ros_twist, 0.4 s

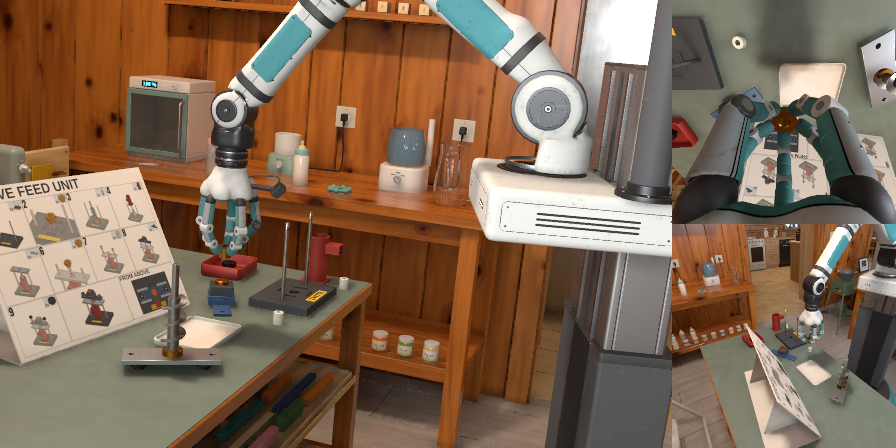R 601 -108 165, 1 0 -100, 94 35 1, 27, tips 0 -21 146, 21 -7 146, 14 17 146, -12 17 147, -19 -6 146. Camera 313 1421 565, 6 -97 -22, -99 -7 8

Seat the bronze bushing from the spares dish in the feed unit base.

twist: {linear: {x: -0.092, y: -0.175, z: 0.118}, angular: {x: 0.00, y: 0.00, z: 0.00}}
gripper: {position: 0.012}
thumb: {thumb_x: 0.000, thumb_y: 0.000, thumb_z: 0.000}
index: {index_x: 0.000, index_y: 0.000, index_z: 0.000}
middle: {middle_x: 0.000, middle_y: 0.000, middle_z: 0.000}
ring: {ring_x: 0.000, ring_y: 0.000, ring_z: 0.000}
little: {little_x: 0.000, little_y: 0.000, little_z: 0.000}
